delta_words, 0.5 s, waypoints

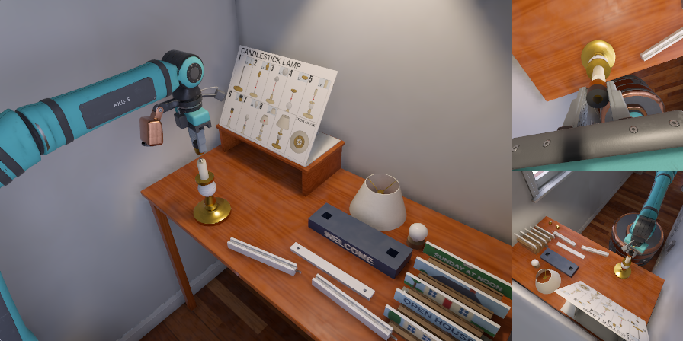R -208 551 843, 0 100 0, 61 0 -80, 29. Base. Camera 816, -5 61 79, 100 8 0

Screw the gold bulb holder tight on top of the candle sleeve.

R left 3 down 11 near 3 ccw 1 close 29
